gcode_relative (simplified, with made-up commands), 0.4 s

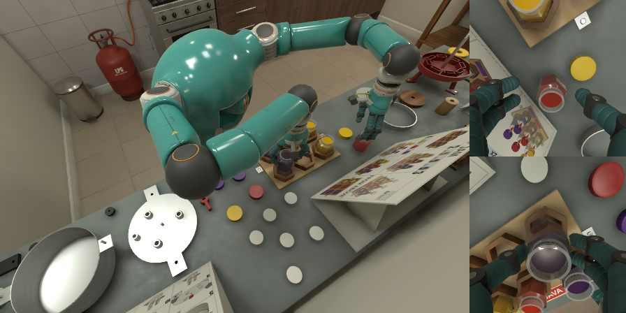R 408 -46 896, 0 0 -100, -75 -66 0, 44, tips 0 -30 145, 12 31 146, -12 31 146. L 535 205 917, 3 -1 -100, -60 80 -2, 64, tips 0 41 145, 12 -40 147, -12 -40 147. Base. Camera 571 -420 1464, -42 39 -82, 74 67 -6

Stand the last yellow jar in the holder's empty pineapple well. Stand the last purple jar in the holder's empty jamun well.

T1 G91 G1 X0.0 Y0.0 Z0.0 A0.0 B0.0 C0.0 S29.5
T2 G91 G1 X20.1 Y25.2 Z0.6 A0.3 B-0.2 C-10.0 S64.5
